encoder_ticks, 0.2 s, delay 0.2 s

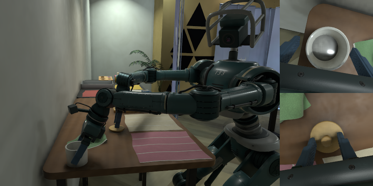R joints 88 17 -86 77 -102 88 -120, 555 -49 835, 17 0 -99, 1 -100 0, 44. L joints 89 27 -91 57 -107 63 -145, 706 220 839, 49 1 -87, 1 -100 0, 105. Torso joints 263. Base. Camera 623 907 1185, -17 -96 -21, -98 17 2
3045,2237,1070,2922,893,3047,680,44,3056,2356,1013,2700,835,2769,400,105,263,0,0,2048

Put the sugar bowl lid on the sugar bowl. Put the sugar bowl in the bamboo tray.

3040,2238,1067,2922,888,3041,680,44,3047,2344,1013,2677,835,2757,390,105,263,0,0,2048
